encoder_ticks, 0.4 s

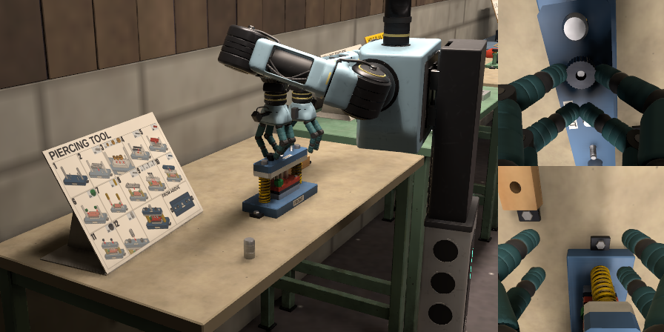R joints 75 71 -84 131 -99 87 69, 363 -239 120, 0 1 -100, -99 16 0, 66, tips 19 -41 131, 19 41 131, -19 41 131, -19 -41 131. L joints 109 12 -109 107 -75 71 71, 366 -24 157, 0 1 -100, 95 -31 0, 19, tips 18 18 131, 19 -18 131, -19 -8 127, -19 6 127. Torso joints 739. Base. Camera -237 1608 665, 37 -88 -30, -92 -38 -1
2902,2858,1094,3538,922,3036,2835,66,19,-41,131,19,41,131,-19,41,131,-19,-41,131,3292,2184,810,3262,1191,2860,2857,19,18,18,131,19,-18,131,-19,-8,127,-19,6,127,739,0,0,2048

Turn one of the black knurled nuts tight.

2902,2856,1094,3536,921,3035,2835,67,19,-41,132,19,42,131,-19,42,131,-19,-42,131,3255,2231,843,3310,1151,2892,2189,5,18,12,130,19,-9,128,-19,-10,128,-19,8,128,740,0,0,2048
